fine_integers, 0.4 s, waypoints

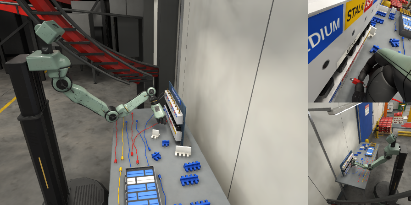R 762 15 58, 33 16 -93, -4 -98 -19, 0, tips 23 42 129, 24 68 131, 8 54 75, -14 52 68. Base. Camera 387 -1327 885, 19 88 -43, 98 -21 1
76174,1536,5776,-29216,1047,-4849,0,2255,4205,12865,2440,6783,13114,816,5377,7547,-1400,5152,6755,0,0,0

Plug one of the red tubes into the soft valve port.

77567,1493,5797,-29237,988,-4860,27,2290,4676,12661,2526,6195,12742,812,5381,7626,-1396,5171,6817,7,0,0
